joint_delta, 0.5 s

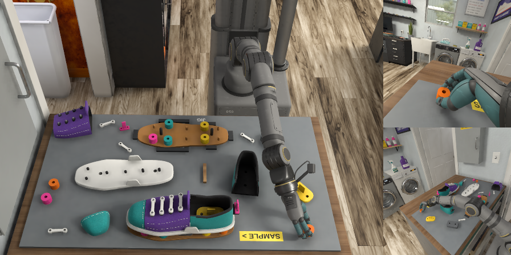R joints -3 54 4 55 39 19 -6, 744 145 893, 25 55 -80, 97 -20 17, 21, tips 13 22 104, 18 55 105, 3 55 105. Torso joints 441. Base. Camera 1361 -174 1997, -67 -1 -75, -2 100 1

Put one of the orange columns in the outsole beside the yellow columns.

R752317664726608639205484t502519495i499487496m501494498 B500500500
